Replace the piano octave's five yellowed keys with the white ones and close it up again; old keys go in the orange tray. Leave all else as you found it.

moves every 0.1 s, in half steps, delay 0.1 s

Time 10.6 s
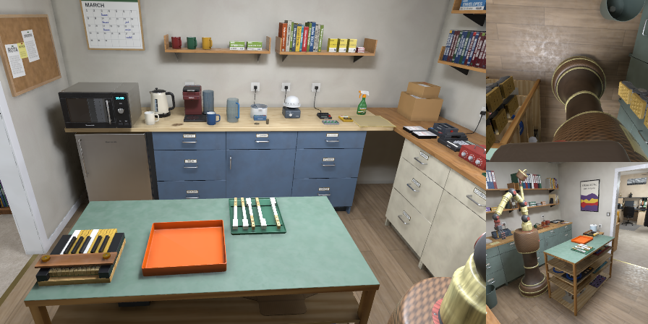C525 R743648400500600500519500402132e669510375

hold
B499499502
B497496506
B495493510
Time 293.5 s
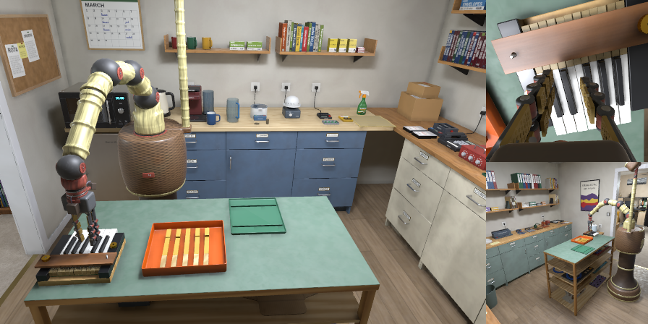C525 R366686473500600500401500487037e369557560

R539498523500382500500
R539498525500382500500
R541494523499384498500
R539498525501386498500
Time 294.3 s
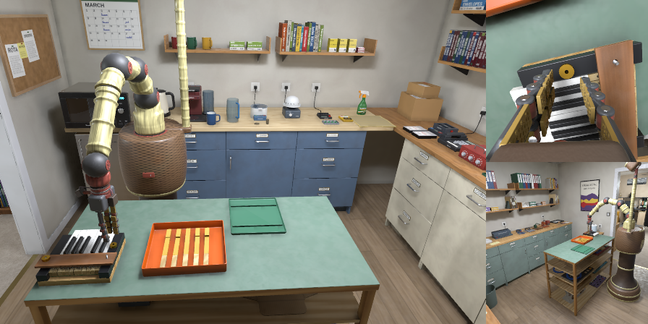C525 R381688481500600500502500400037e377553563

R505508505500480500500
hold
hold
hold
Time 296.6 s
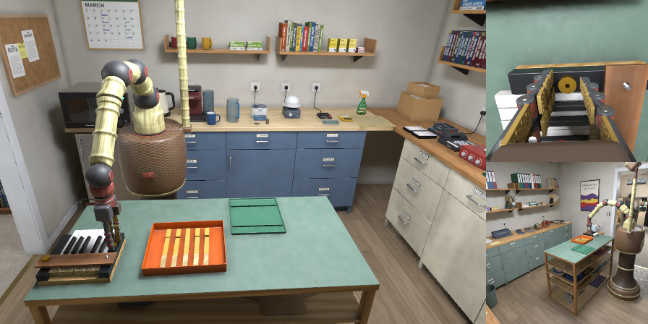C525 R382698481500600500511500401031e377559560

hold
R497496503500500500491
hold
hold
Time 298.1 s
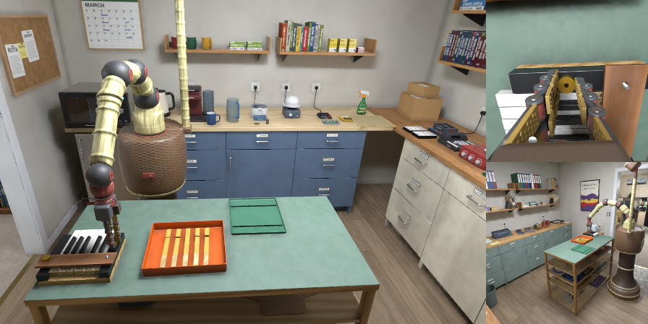C525 R382694480500600499511499401022e377557561

R499448487500464500500
R501458467500436500500
R504472453501412498500
R504488445501396498500
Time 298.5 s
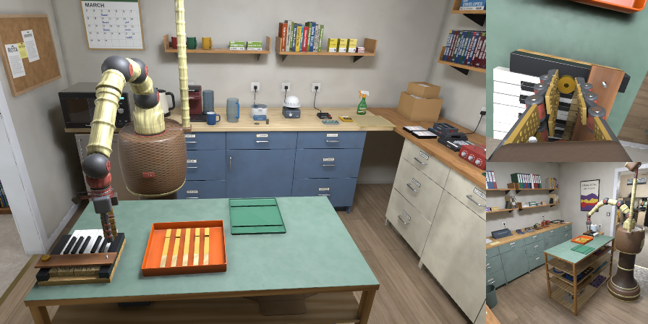C525 R382686475500600500550500413022e377557561

R505496443498390499500
R503500451498400499500
R502504461498418499500
R500506477498446499500
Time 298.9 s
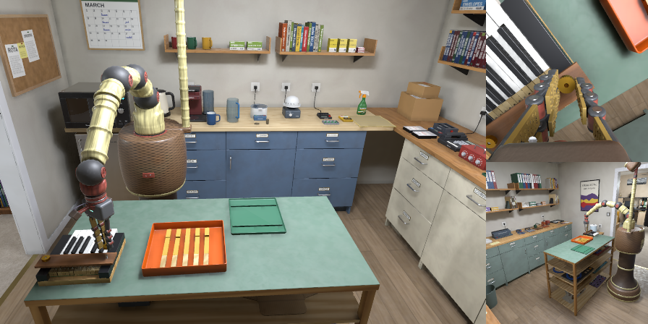C525 R383687464500600501594500465022e378565555

R501510490498470499500
R501504498498488499500
hold
R498496501
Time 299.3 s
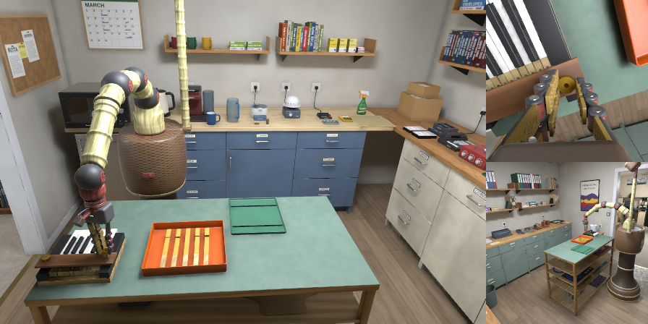C525 R384688462500600500598500479022e378568555

hold
hold
R499500502500498500500
R499502502
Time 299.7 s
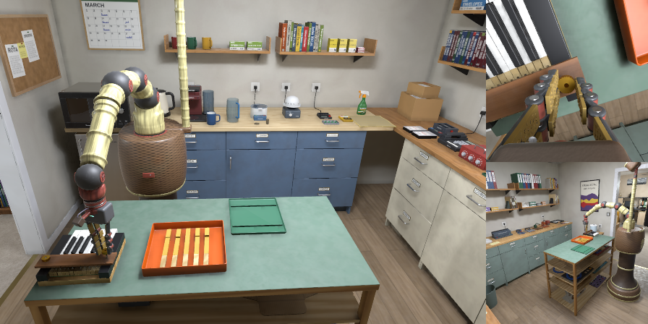C525 R383689462500600500598500479022e378568554

R499506502500496500500
R498508501
R498510501
R498508501498498499500
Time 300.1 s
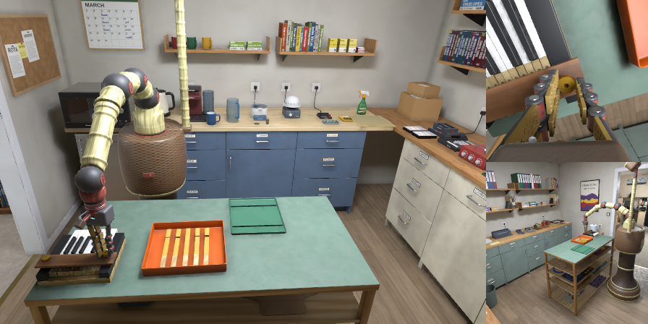C525 R383691461500600500598500481022e378570554

R498508501
R498504501
R498502501
hold
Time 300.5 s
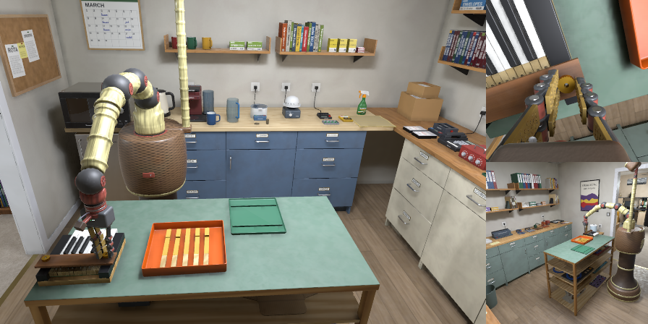C525 R384692461500600500598500481022e378571553

hold
R498502501500550500500
R498502501502600501500
R498502501502626501500
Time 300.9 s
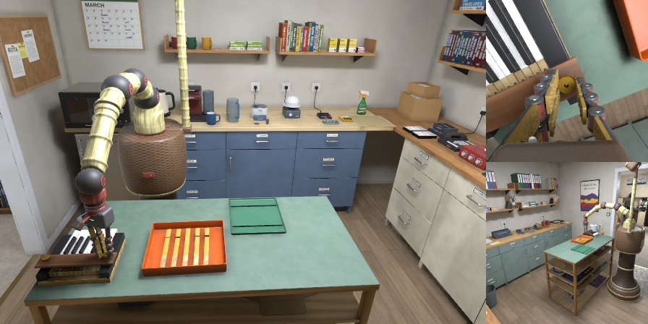C525 R384692461501600500587499451022e378571553

R498502501499626502500
R499502504499628502500
R499502504499628502500
R499502502500628500500
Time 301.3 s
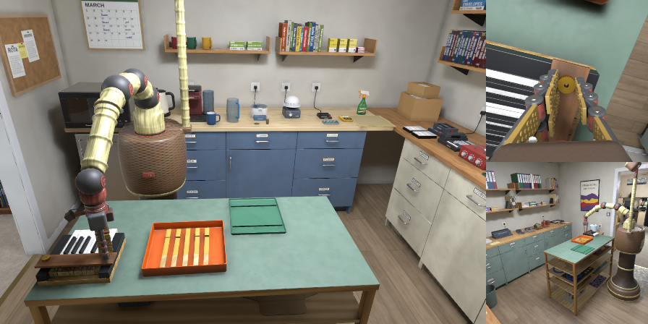C525 R383692461500600500517500401022e378571553

R499502502502628501500
R499502502502628501500
R499502502500628500500
R499502502500628500500
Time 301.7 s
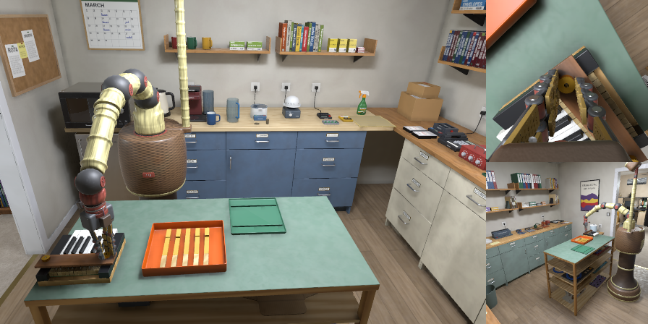C525 R383692461500600500434500425022e378572553

R499502502500628500500
R499502502499628502500
R500502500499628502500
R500502500500628500500
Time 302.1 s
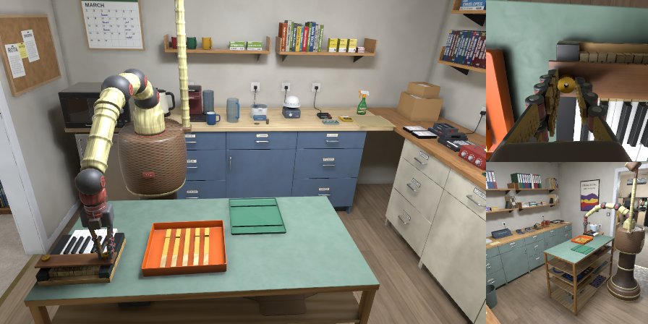C525 R383692461500600500400500504022e378572553

R500502500500630500500
R500502500500630500500
R500502500499628502500
R500500500498628501500
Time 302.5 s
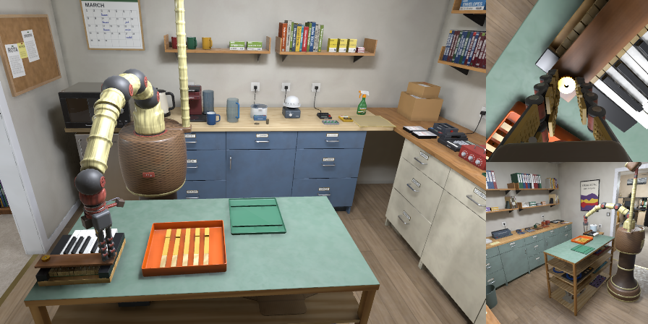C525 R383692461500600501441500580022e378572553

R500500500498628501500
R498500499498628501500
R498500499500628500500
R498500499500628500500
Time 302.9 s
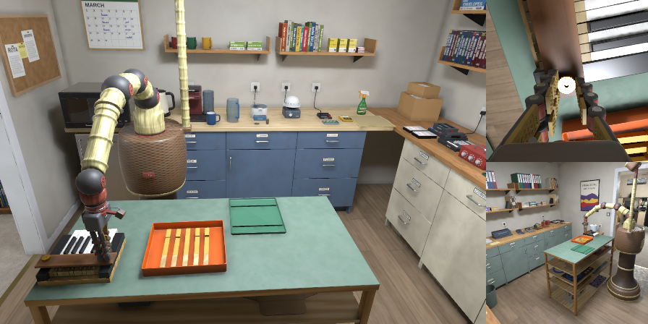C525 R384692461500600500525500597022e378572553

R498500499499628502510
R498500501499628502500
R498500501499620502500
R498500501500578500500
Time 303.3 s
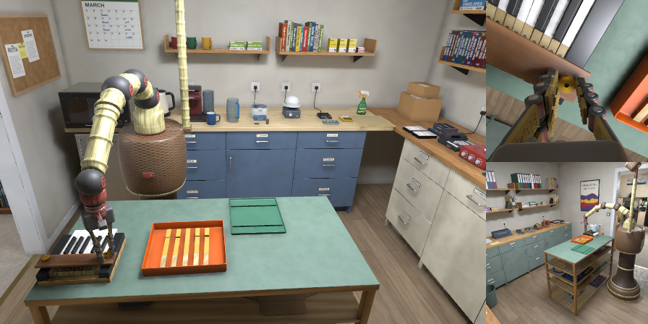C525 R383693461500600500591500542028e378572553

R499496504498522499500
R498494506498456499500
R498494506498406499500
R499496504500380500500
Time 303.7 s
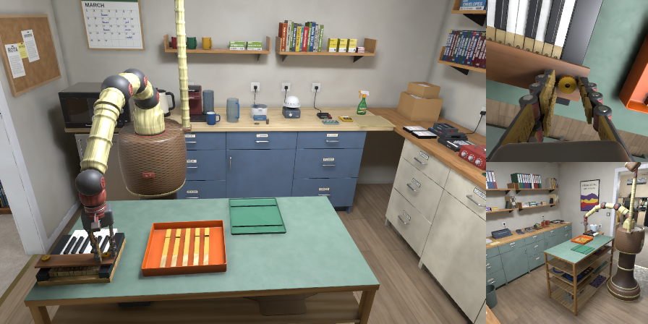C525 R383693461500600500581500558032e378571553

R499496502500374500500
R499496502500372500500
R498496501499372498500
R497496503499372498500
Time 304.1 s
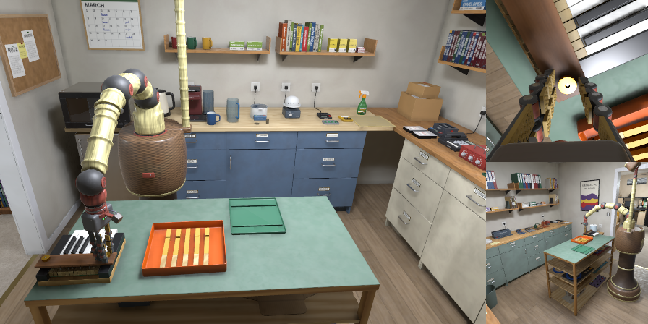C525 R384693461500600500505500600032e378571553

R497496503501374498500
R499496504500374500500
R499496502498374499500
R499496502498372499500
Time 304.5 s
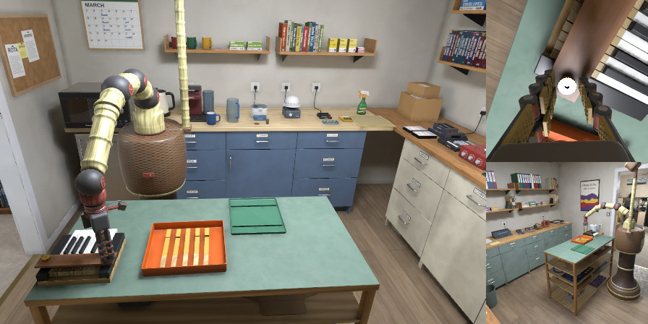C525 R383693461500600500426500567032e378571553

R499496504500372500500
R499496504500372500500
R498496501501374498500
R498496501501374498500
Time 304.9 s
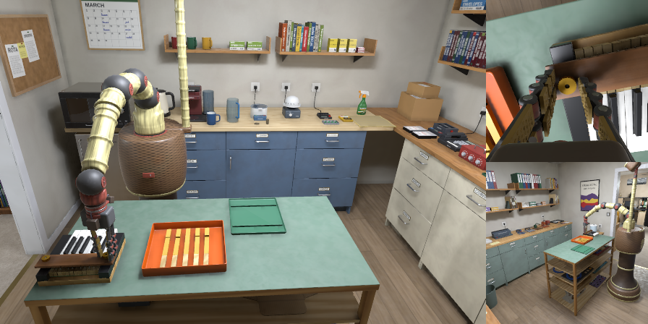C525 R384693461500600500401500484032e378571553

R498498501498374499500
R499496504498372499500
R499496504500372500500
R499496504501374498500
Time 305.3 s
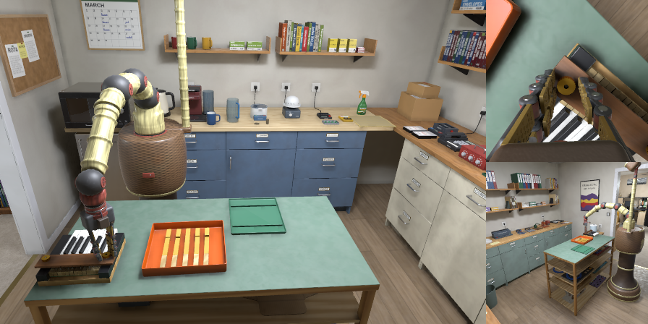C525 R383693461500600500451500413032e378571553

R499498502501374498500
R498496501499374498500
R499496502498372499486
R499496504498372499500
